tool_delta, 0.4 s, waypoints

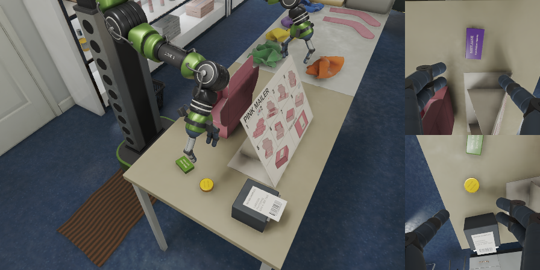R -32 639 537, 4 100 -3, 64 0 77, 67, tips 0 -43 146, 12 42 147, -12 42 147. L 365 637 1034, -3 100 -4, 78 0 -63, 75, tips 0 47 146, 12 -45 146, -12 -45 147. Base. Camera 1597, -4 73 68, 100 5 0

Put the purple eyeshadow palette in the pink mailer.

R505500604t500500500i500500500m500500500 L506500603500500500501t500500500i500499500m500499500 B500500500
